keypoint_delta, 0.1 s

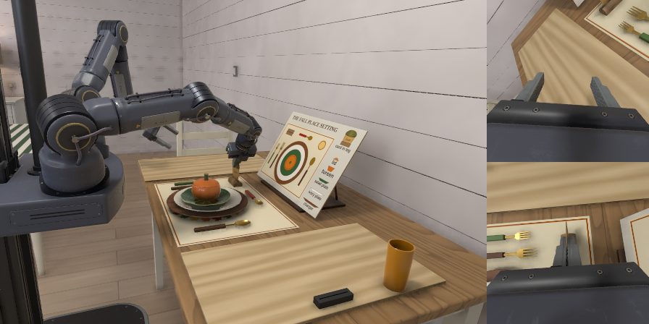R -17 389 1309, -23 79 57, 93 0 37, 1. L -311 326 1455, 80 57 19, -21 56 -80, 79. Base. Camera 478, 1 28 96, 100 -4 0

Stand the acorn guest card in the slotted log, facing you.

R500506501504500501495500497 L500500500
